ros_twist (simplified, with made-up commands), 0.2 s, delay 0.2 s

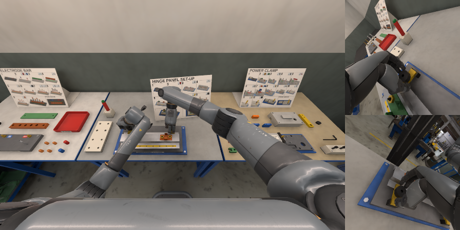R 518 -2 86, 0 0 -100, -99 17 0, 41, tips 17 18 123, 26 76 125, 6 75 125, -13 40 66. L 517 277 85, -1 0 -100, -35 -94 0, 41, tips 16 -18 123, 26 -75 125, 6 -75 125, -13 -40 66. Base. Head 0 52. Camera 125 0 716, 61 0 -79, 0 -100 0

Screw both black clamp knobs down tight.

right_twist: {linear: {x: 0.000, y: 0.000, z: 0.000}, angular: {x: 0.00, y: 0.00, z: 0.00}}
right_gripper: {position: 0.029}
right_thumb: {thumb_x: 0.000, thumb_y: 0.000, thumb_z: 0.000}
right_index: {index_x: -0.002, index_y: -0.017, index_z: 0.000}
right_middle: {middle_x: 0.000, middle_y: -0.017, middle_z: 0.000}
right_ring: {ring_x: 0.000, ring_y: 0.000, ring_z: 0.000}
left_twist: {linear: {x: 0.000, y: 0.000, z: 0.000}, angular: {x: 0.00, y: 0.00, z: 0.00}}
left_gripper: {position: 0.027}
left_thumb: {thumb_x: 0.000, thumb_y: -0.010, thumb_z: 0.000}
left_index: {index_x: -0.001, index_y: 0.013, index_z: 0.000}
left_middle: {middle_x: 0.000, middle_y: 0.017, middle_z: 0.000}
left_ring: {ring_x: 0.000, ring_y: 0.000, ring_z: 0.000}
cmd_vel: {linear: {x: 0.000, y: 0.000}, angular: {z: 0.00}}
head: {pan: 0.00, tilt: 0.00}
